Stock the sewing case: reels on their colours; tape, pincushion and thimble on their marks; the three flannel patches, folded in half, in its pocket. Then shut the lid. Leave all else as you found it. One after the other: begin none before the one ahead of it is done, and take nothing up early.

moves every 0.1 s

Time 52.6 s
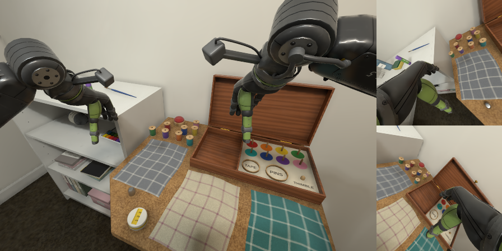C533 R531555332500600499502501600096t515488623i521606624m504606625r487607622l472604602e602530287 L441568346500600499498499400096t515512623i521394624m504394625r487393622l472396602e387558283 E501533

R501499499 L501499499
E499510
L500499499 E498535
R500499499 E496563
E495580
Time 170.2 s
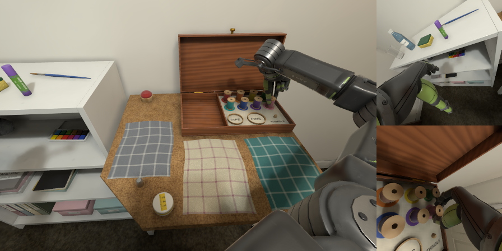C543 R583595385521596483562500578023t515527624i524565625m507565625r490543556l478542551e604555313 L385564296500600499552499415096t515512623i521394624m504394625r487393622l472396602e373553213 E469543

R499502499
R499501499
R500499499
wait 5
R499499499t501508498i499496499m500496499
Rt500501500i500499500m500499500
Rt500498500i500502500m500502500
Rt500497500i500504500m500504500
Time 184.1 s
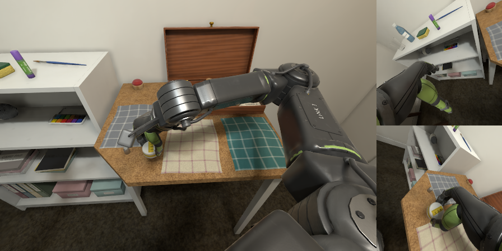C543 R475594324500600500427499568042t515517624i524574625m506573625r490542556l478542551e564553337 L386564296500600499552499415096t515512623i521394624m504394625r487393622l472396602e374553213 E469543

R526493528500513500500e528495492
R527496529500515500500
R527496529500515500500
R527496529500515500500
R527496529500515500500
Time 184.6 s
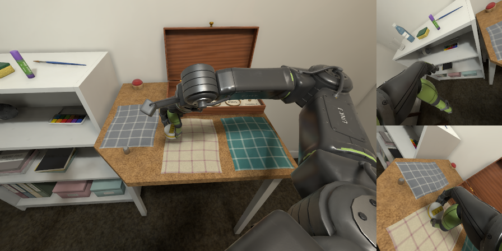C543 R490592340500600500448500586042t515517624i524574625m506573626r490543556l478542551e578552332 L386564296500600499552499415096t515512623i521394624m504394625r487393622l472396602e374553213 E469543

R527496529500515500500
R527495529500515500500
R527495529500515499500
R527496529500515499500
R527496528501514500500
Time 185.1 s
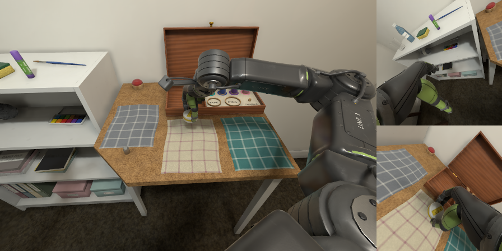C543 R504590357500600500475501597042t515517624i524574625m506573626r490543556l478542551e586553328 L386564296500600499552499415096t515512623i521394624m504394625r487393622l472396602e373553213 E469543

R527496528501515500500
R527496528500515500500
R527496529500515500500
R526497531500514500500
R523498532500514500500
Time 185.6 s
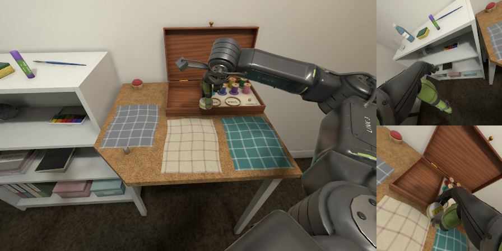C543 R519589374500600499502501600042t515517624i524574625m506573626r490543556l478542551e591554325 L386564296500600499552499415096t515512623i521394624m504394625r487393622l472396602e373553213 E469543

R521500534500514500500e496496502
R519502536501514500500
R516504532501512500500
R512510524500509499500
R507513514501506499500
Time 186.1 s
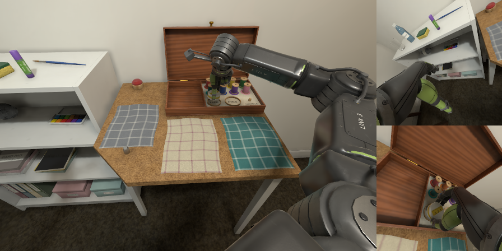C543 R527592390501600499524501597042t515517624i524574625m506573626r490543556l478542551e588553327 L386564296500600499552499415096t515512623i521394624m504394625r487393622l472396602e373553213 E469543

R503514505
R501510500
hold
hold
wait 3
R499498498
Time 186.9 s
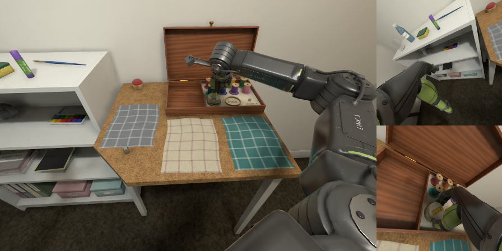C543 R528596391501600500525500597042t515517624i524574625m506573626r490543556l478542551e588555327 L386564296500600499552499415096t515512623i521394624m504394625r487393622l472396602e373553213 E469543

hold
hold
hold
R500499499500500501500
R501501499
R502502499
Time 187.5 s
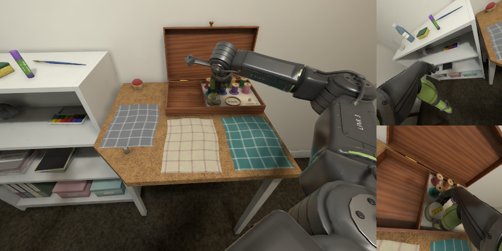C543 R527596391500600500525500597042t515517624i524574625m506573626r490543556l478542551e588555327 L386564296500600499552499415096t515512623i521394624m504394625r487393622l472396602e373553213 E469543

R501502499
R500502499
R500503499
R500503499
R500503499
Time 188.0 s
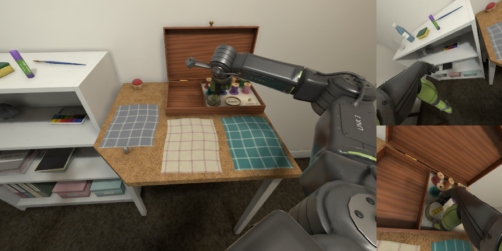C543 R528598391500600500525500597042t515517624i524574625m506573626r490543556l478542551e588555326 L386564296500600499552499415096t515512623i521394624m504394625r487393622l472396602e373553213 E469543

R500502499
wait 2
Rt500509499i499496500m500495499
Rt500501500i500500501m500499500
Rt500498500i500502500m500502500
Rt500496500i500504500m500504500
Ri500504499m500504500
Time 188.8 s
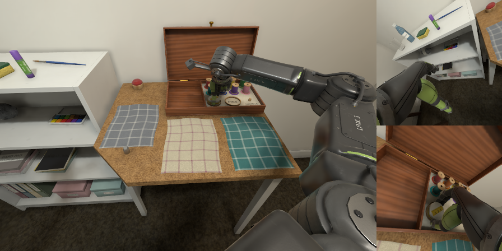C543 R528599391500600500525500597048t515514625i523577626m506575626r490543556l478542551e588555327 L386564296500600499552499415096t515512623i521394624m504394625r487393622l472396602e373553213 E469543

hold
Rm500503500
Rm500503500
hold
Rt500501500m500503500r500498502l500499502
Rm500501500r500499504l500499503
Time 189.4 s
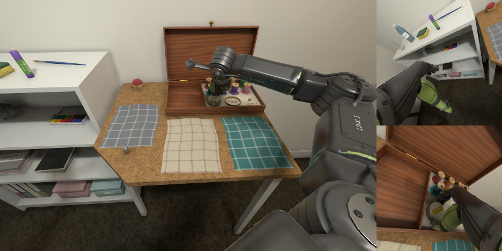C543 R528599391500600500525500597052t515512625i524579625m506580625r490543556l478541551e588555326 L386564296500600499552499415096t515512623i521394624m504394625r487393622l472396602e373553213 E469543

Rt500502500r500498507l501497504
Rm500499500r500499506l501499505
R500495499t500492500i500509500m500508500r500500504
R500489499r500500502l500500503
R499482498r500500502
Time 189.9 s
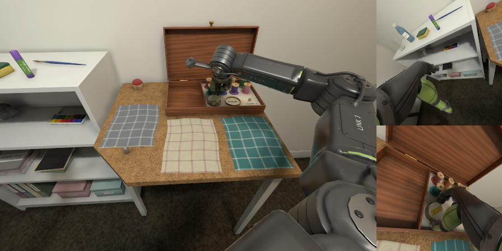C543 R528597391500600500525500597063t515508625i524586625m506586626r490541564l479539557e588555326 L386564296500600499552499415096t515512623i521394624m504394625r487393622l472396602e373553213 E469543

R498475498l500500502
R490475496500497500500r500500502
R477482493500494500500r500499501
R467489491500491500500
R461494489500489500500
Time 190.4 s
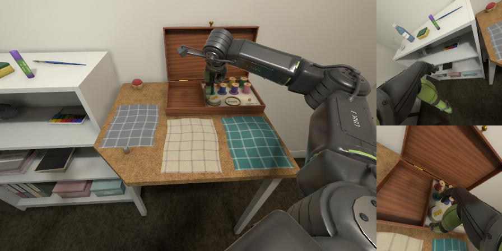C543 R519588388500600500517500599068t515505625i524588625m506588625r490540566l478539559e583552329 L385564296500600499552499415096t515512623i521394624m504394625r487393622l472396602e373553213 E469543

R459496488500489500500
R459497488500489500500
R459497488500489500500
R459497489500488500500
R460496489500488500500
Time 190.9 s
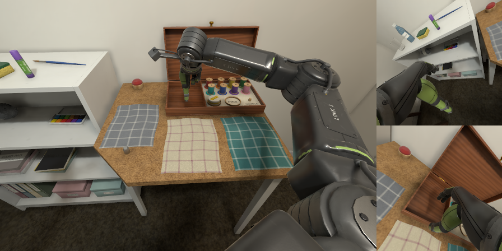C543 R498586383500600500497500600068t515505625i524588625m506588625r490540566l478539559e570551335 L386564296500600499552499415096t515512623i521394624m504394625r487393622l472396602e374553213 E469543

R460496488500489500500
R461496489501490501500
R466497491501491501500
R473497492500492500500e482496503
R481498494500494500500e486496502
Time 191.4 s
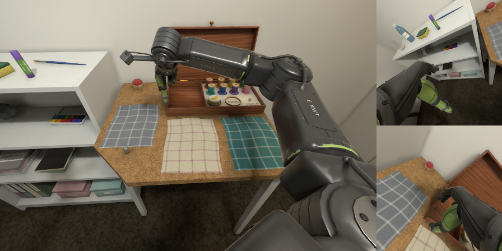C543 R476585377500600500477500597068t515505625i524588625m506588625r490540566l478539559e558550338 L386564296500600499552499415096t515512623i521394624m504394625r487393622l472396602e374553213 E469543

R489498496e492498501
R496499498500499501500
hold
R502499500500500500500
hold
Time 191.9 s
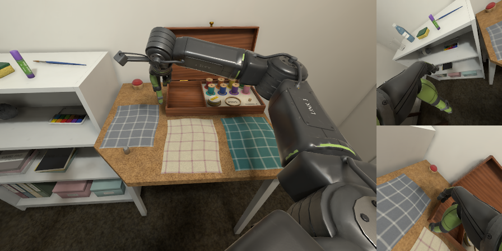C543 R473585376500600500474500596068t515505625i524588625m506588625r490540566l478539559e556549338 L386564296500600499552499415096t515512623i521394624m504394625r487393622l472396602e374553213 E469543

B504500500
B514500500
B528500500
B540500500
B548500500
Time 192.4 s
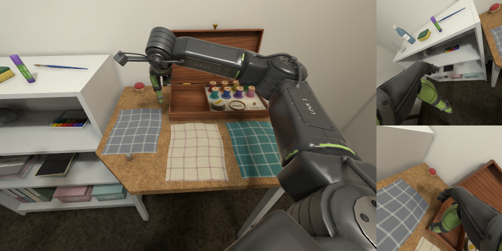C543 R473585377500600500474500597068t515505625i524588625m506588625r490540566l478539559e555550340 L385563296500600500552500415096t515512623i521394624m504394625r487393622l472396602e373553215 E469543

B549500500
B545500500
B535500500
B523500500
hold
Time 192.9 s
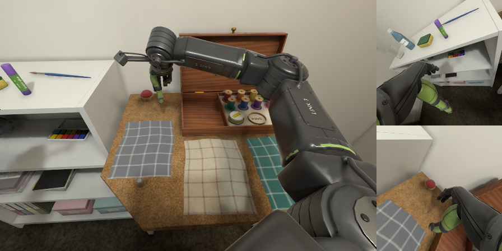C544 R474585375500600499474501597068t515505625i524588625m506588625r490540566l478539559e557549337 L386564295501600499552499415096t515512623i521394624m504394625r487393622l472396602e375553211 E469543

hold
hold
hold
R498502502
hold
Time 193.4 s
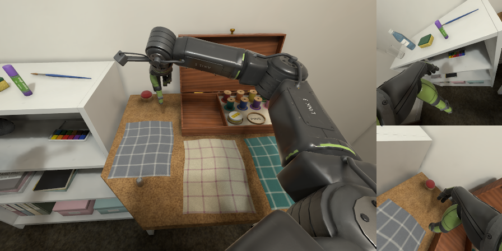C543 R473585376500600500474500597068t515505625i524588625m506588625r490540566l478539559e555549338 L386564296500600499552499415096t515512623i521394624m504394625r487393622l472396602e374553213 E469543

hold
hold
hold
hold
R497500505500499500500
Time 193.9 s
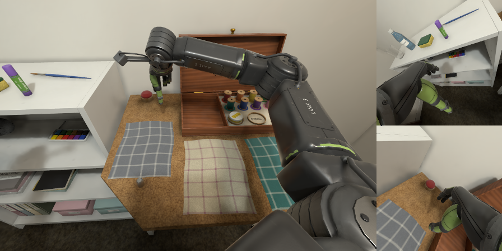C543 R473585376500600500474500597068t515505625i524588625m506588625r490540566l478539559e556549338 L386564296500600499552499415096t515512623i521394624m504394625r487393622l472396602e374553213 E469543

R492501511
R487503518500498500500
R483504524500497500500
R479505530500496500500
R477506533501496500500
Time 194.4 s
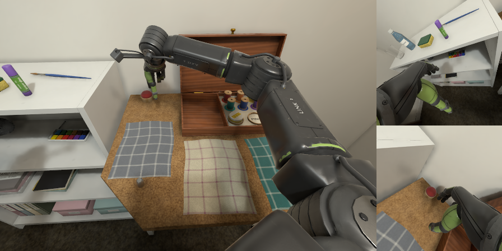C543 R465587387500600499469501595068t515505625i524588625m506588625r490540566l478539559e546550339 L386564296500600499552499415096t515512623i521394624m504394625r487393622l472396602e374553213 E469543

R476506535501496501500
R477507535501496501500
R481511528501497500500
R487516520501498500500
R493516513
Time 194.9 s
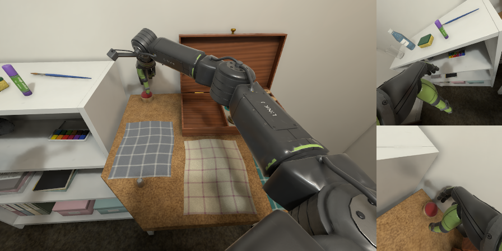C543 R455592403501600499464501593068t515505625i524588625m506588625r490540566l478539559e526552336 L386564296500600499552499415096t515512623i521394624m504394625r487393622l472396602e374553213 E469543

R497513508
R499507503
hold
R502501502m500503500
Rm500504499
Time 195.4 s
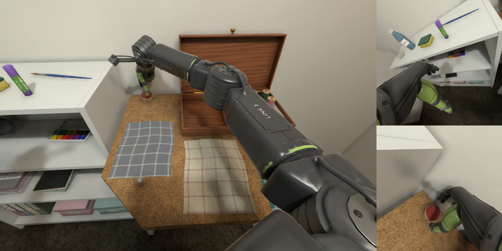C543 R453597406500600501463499593067t515505625i524588625m507585626r490540566l478539559e523554336 L386564296500600500552499415096t515512623i521394624m504394625r487393622l472396602e374553214 E469543

hold
Rm499505499
R502500500499498499500m499506499
R502500498499496498500m499507500
R502500498500493496500
R502500498501490496500m501505500
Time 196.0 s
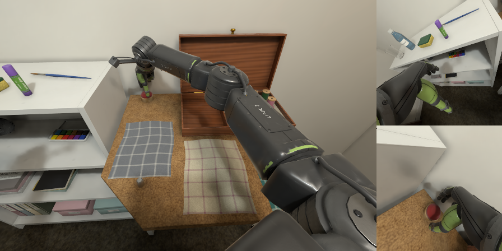C543 R453597405502600501459499591068t515505625i524588625m506589625r490540566l478539559e524554336 L386564296500600499552499415096t515512623i521394624m504394625r487393622l472396602e374553213 E469543

R502499499501488496500
R502500500502487496500m501500500
R501500500503487496500m500497500
R501500500502489496500m500496500
R501500500501492497500
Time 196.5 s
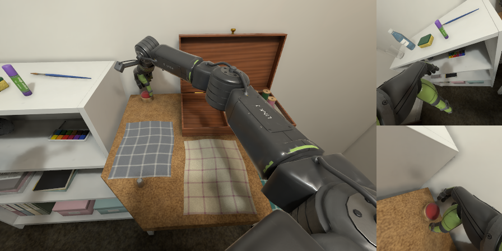C543 R454598406509599506440500580069t515505625i524588625m506590625r490540566l478539559e524555336 L386564296500600499552499415096t515512623i521394624m504394625r487393622l472396602e374553213 E469543

R500500499501494499500
R501499500501497500500
hold
R502499499500500500500
R501499499
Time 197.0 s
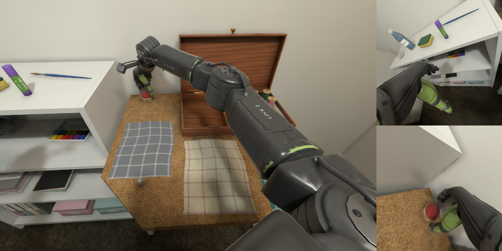C543 R454598406510599508434501575068t515505625i524588625m506588625r490540566l478539559e525555336 L386564296500600499552499415096t515512623i521394624m504394625r487393622l472396602e374553213 E469543

hold
R501501499
R501503499
R501506499
R501509499501500500500
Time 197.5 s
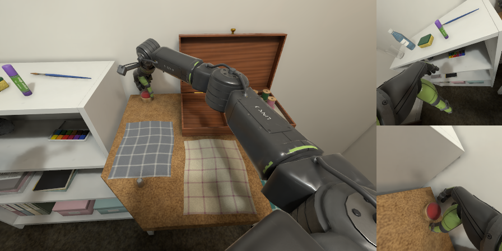C543 R454601406511599508434501575068t515505625i524588625m506588625r490540566l478539559e525556336 L386564296500600499552499415096t515512623i521394624m504394625r487393622l472396602e374553213 E469543

R501510499
R500509499
R500506498
R501504498
R501502499
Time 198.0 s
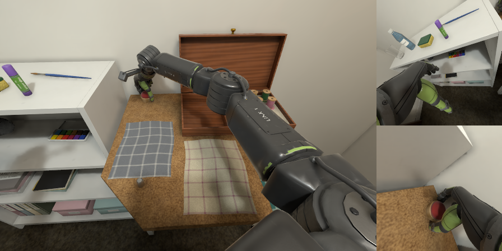C543 R453605405511599509434500575068t515505625i524588625m506588625r490540566l478539559e525558336 L386564296500600499552499415096t515512623i521394624m504394625r487393622l472396602e374553213 E469543

hold
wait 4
R502499500
hold
hold
R502499499
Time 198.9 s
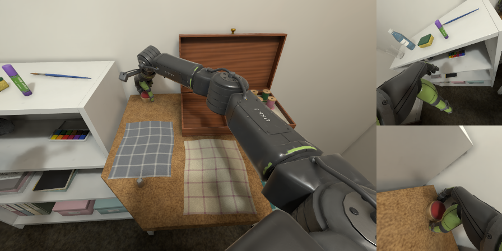C543 R454605406511599509434500575068t515505625i524588625m506588625r490540566l478539559e525558336 L386564296500600499552499415096t515512623i521394624m504394625r487393622l472396602e374553213 E469543

hold
Rt500504500i500494500m500495500
hold
Rt500504500i500494500m500495500
Rt500504500i500495500m500495500
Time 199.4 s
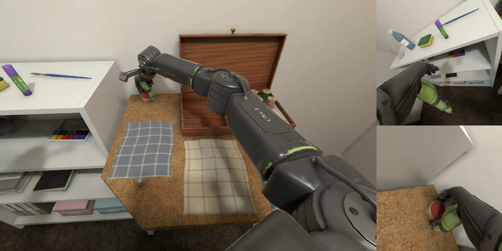C543 R454605406511599509434500575060t515509625i524582625m506584625r490540566l478539559e526558336 L386564296500600499552499415096t515512623i521394624m504394625r487393622l472396602e374553213 E469543

Rt500504500i500495500m500495500
Rt500504500i500495500m500495500
Rt500499500i500501500m500495500
Ri500501500m500495500
Rt500506500i500497500m500498500
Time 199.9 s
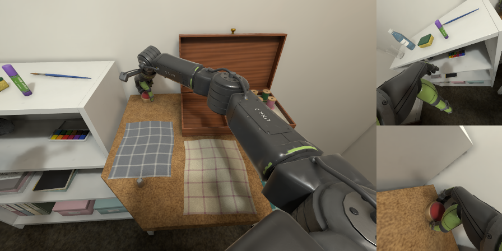C543 R454605406511599509434500575055t515509625i524580625m506577626r490540566l478539559e526558336 L386564296500600499552499415096t515512623i521394624m504394625r487393622l472396602e374553213 E469543

Rt501515499i499493500m500497499r500500497l500500498
Rt501521497i499491499m500494498l501500497
Rt501518498r500500497
Rt501518498i499489499m500490498r500500497l501501498
Rr500500497l501500498
Rr500500497l500500498
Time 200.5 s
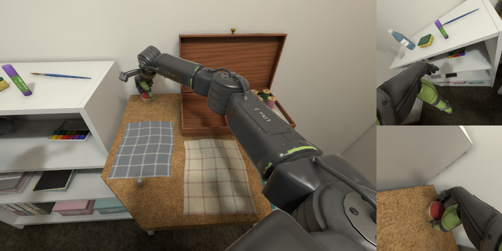C543 R454605406511599509434500575050t515512625i524578626m506577625r490540561l479540556e526558336 L386564296500600499552499415096t515512623i521394624m504394625r487393622l472396602e374553213 E469543

R501498498
R501493495t501519497i499490498r500500497l500500498
R502487491
R504481485r500501498l500501498
R506478479500502500500
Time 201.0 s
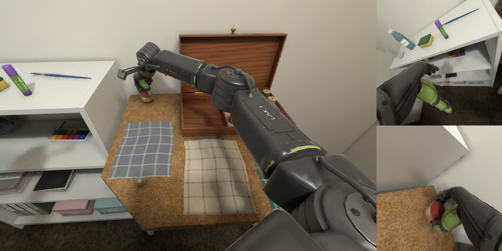C543 R454601402511599509434500575050t515512624i524577625m506577625r491540558l479540553e530556337 L386564296500600499552499415096t515512623i521394624m504394625r487393622l472396602e374553213 E469543

R511478471500505500500
R516481464500507500500r499501499l500501499
R519483461500508500500
R519484460499508500500
R519484461499508500500r500502499
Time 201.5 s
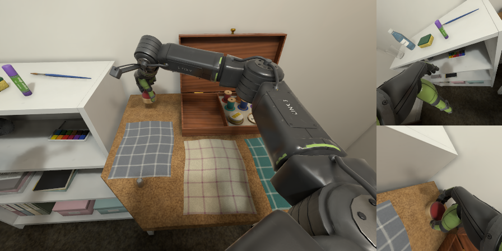C543 R462591383511599509444499583050t515512624i524577625m506577625r490541557l478541551e545551339 L386564296500600499552499415096t515512623i521394624m504394625r487393622l472396602e374553213 E469543

R520485463499509500500
R526488471499510499500
R534493481499511499500
R541496490499512500500
R545499495499513500500
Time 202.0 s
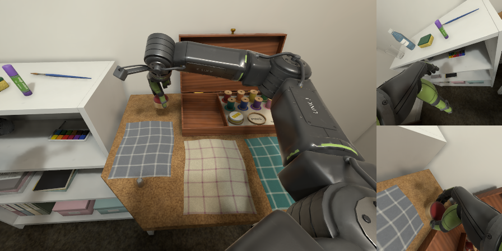C543 R476586370513599506459499591050t515512624i524577625m506577625r490543556l478541551e559548338 L386564296501600499552499415096t515512623i521394624m504394625r487393622l472396602e374553213 E469543

R546499497500514500500
R545499497500514499500
R545499496499513499500
R545499496499513500500
R545499497500513500500
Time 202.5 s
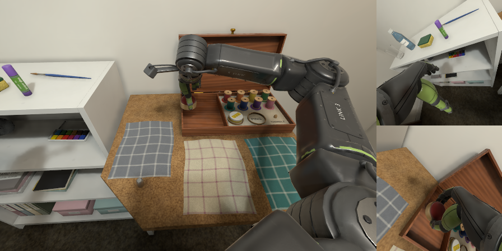C543 R503586369513599502486500599050t515512624i524577625m506577625r490543556l478541551e576550333 L386564296500600499552499415096t515512623i521394624m504394625r487393622l472396602e374553213 E469543

R545499497500513500500
R545499496500513500500
R545499496500514499500
R545499496499514499500
R545499496499513500500
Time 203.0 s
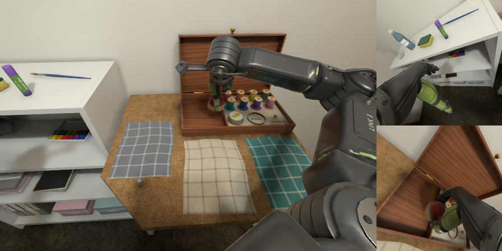C543 R528586367514599499512500599050t515512624i524577625m506577625r490543556l478541551e592552324 L386564296500600499552499415096t515512623i521394624m504394625r487393622l472396602e373553213 E469543

R545499496500513500500
R545499496500513500500
R545499496500513499500
R545500496500513499500
R543501496500513500500
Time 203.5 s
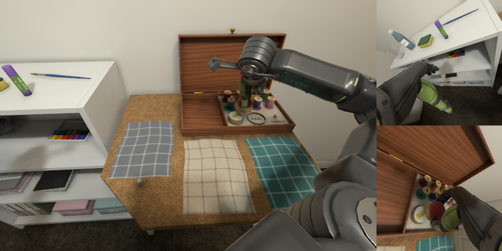C543 R552586365513599495535500594050t515512624i524577625m506577625r490543556l478541551e605554311 L385564296500600499552499415096t515512623i521394624m504394625r487393622l472396602e373553213 E469543

R539503496500512500500
R527511497500508500500
R513520499500504500500
R504521500
R500516500
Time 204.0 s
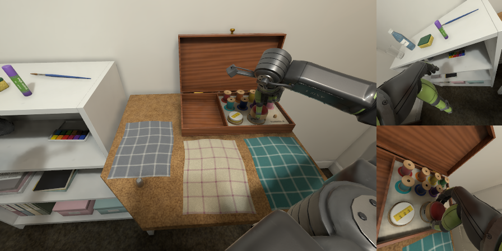C543 R565594365512599493547500588050t515512624i524577625m506577625r490543556l478541551e611556303 L385564296500600499552499415096t515512623i521394624m504394625r487393622l472396602e373553213 E469543

R499508499500500499500
hold
hold
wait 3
R498498500
hold
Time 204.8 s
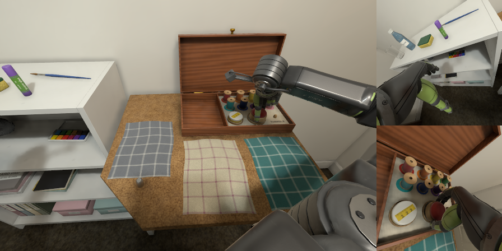C543 R565596365513599493547500588050t515512624i524577625m506577625r490543556l478541551e611556304 L385564296500600499552499415096t515512623i521394624m504394625r487393622l472396602e373553213 E469543

hold
hold
R500500500
R500501500
R500502500500501501500
R500502500
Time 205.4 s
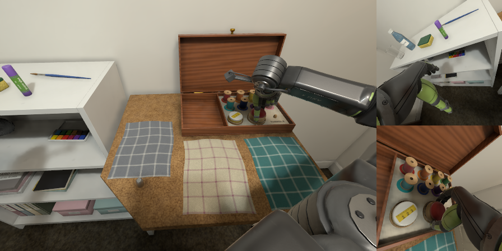C543 R564597365512599493548500588050t515512624i524577625m506577625r490543556l478541551e611556304 L385564296500600499552499415096t515512623i521394624m504394625r487393622l472396602e373553213 E469543

R500503499
R500503499
R500503499
R500502499
R499501499
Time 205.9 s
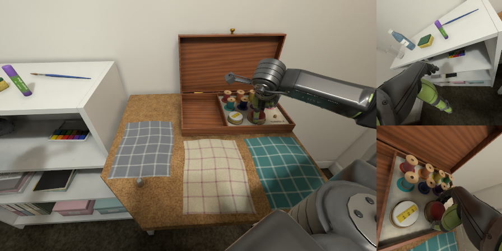C543 R565599365512599493548500588050t515512624i524577625m506577625r490543556l478541551e611556304 L385564296500600499552499415096t515512623i521394624m504394625r487393622l472396602e373553213 E469543

hold
R500499500500500500500
hold
hold
R500499499
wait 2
Rt501518498i500491499m499492498
Rt500509500i500496500m500496499
Rt500499500i499500500m501500500
Rt500498500i499502500m501502500
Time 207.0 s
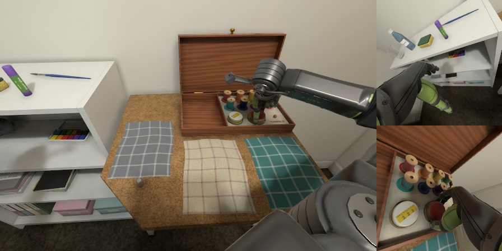C543 R565599365512599494548500588052t515511625i524578625m506578625r490543556l478541551e612556304 L385564296500600499552499415096t515512623i521394624m504394625r487393622l472396602e373553213 E469543

Rt500497500i500504500m500504500
Ri500503500
hold
Rt500501500i500502500m500502500r500498504l500499501
Rt500502500r500499504l501498505
Rr500498507l500499504
